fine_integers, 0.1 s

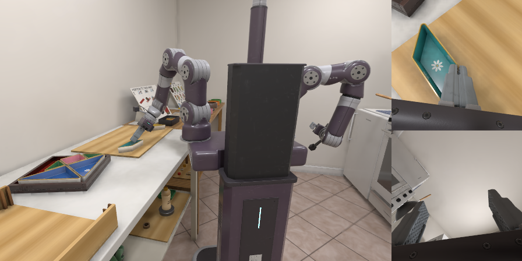R 193 -496 88, 88 -47 -9, 46 77 44, 94. L 271 480 46, -29 60 -74, 94 33 -9, 2. Base. Camera -769 286 382, 95 -12 -27, -12 -99 0
19274,-49562,8780,7584,14735,-312,9400,27086,47968,4603,-14593,-19810,-4461,230,0,0,0

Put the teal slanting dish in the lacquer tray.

19265,-49557,8784,7580,14734,-316,9400,27099,48037,5275,-14585,-19805,-4456,4,-2,4,-2
